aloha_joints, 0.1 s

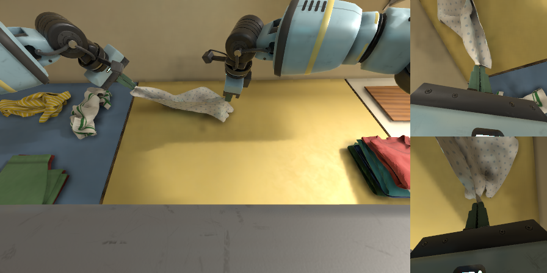R joints 128 20 -107 86 -89 71 -15, 589 -81 137, 18 3 -98, 97 -18 17, 2. L joints 119 51 -92 93 -92 63 -90, 620 254 161, 34 -25 -91, -66 62 -42, 1. Torso joints 388. Base. Head 0 58. Camera 190 0 517, 53 0 -85, 0 -100 0
[2.069, 0.882, -1.605, 1.616, -1.612, 1.106, -1.573, 0.01, 2.230, 0.357, -1.867, 1.493, -1.549, 1.239, -0.260, 0.02, 0.388, 0.000, 0.000, 0.000, 0.000, 1.012]

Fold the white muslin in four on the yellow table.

[2.100, 0.862, -1.584, 1.602, -1.586, 1.155, -1.464, 0.00, 2.270, 0.395, -1.838, 1.514, -1.548, 1.245, -0.309, 0.00, 0.388, 0.000, 0.000, 0.000, 0.000, 1.011]
